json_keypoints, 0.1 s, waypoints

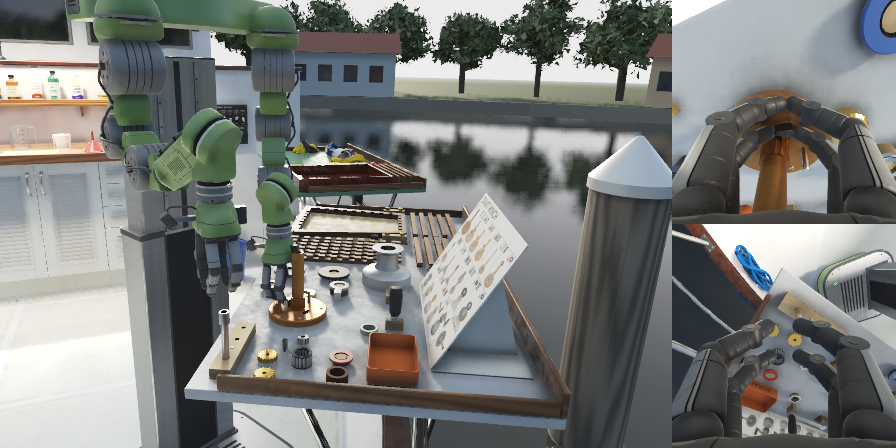R 463 -271 190, 0 0 -100, -94 33 0, 17, tips 18 -16 147, 18 17 147, -18 17 147, -18 -17 147. L 323 8 30, 7 1 -100, -28 96 -1, 0, tips 18 8 143, 18 -5 141, -18 -17 146, -18 18 146. Base. Camera 1178 -772 549, -64 72 -28, 74 67 2
{"right": {"points": [462.3, -271.2, 309.7, 479.9, -276.8, 189.7, 445.1, -264.6, 189.7], "thumb": [18.4, -16.2, 146.7], "index": [18.4, 16.7, 146.8], "middle": [-18.4, 16.6, 146.6], "ring": [-18.4, -16.7, 146.8]}, "left": {"points": [314.9, 7.0, 149.6, 320.0, 17.3, 29.7, 325.6, -1.9, 30.0], "thumb": [18.4, 8.3, 142.7], "index": [18.4, -4.7, 141.5], "middle": [-18.4, -16.5, 146.0], "ring": [-18.4, 17.6, 145.8]}, "base": [0.0, 0.0, 0.000]}

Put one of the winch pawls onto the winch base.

{"right": {"points": [462.7, -270.5, 309.8, 480.0, -277.0, 189.8, 445.3, -264.9, 189.7], "thumb": [18.4, -15.8, 146.8], "index": [18.4, 15.9, 146.9], "middle": [-18.4, 16.2, 146.6], "ring": [-18.4, -16.9, 146.8]}, "left": {"points": [315.0, 5.8, 149.8, 319.9, 17.4, 30.1, 325.5, -1.8, 30.1], "thumb": [18.4, 5.2, 141.2], "index": [18.4, 0.3, 138.8], "middle": [-18.4, 1.0, 138.3], "ring": [-18.4, 0.1, 138.1]}, "base": [0.1, 0.1, 0.000]}
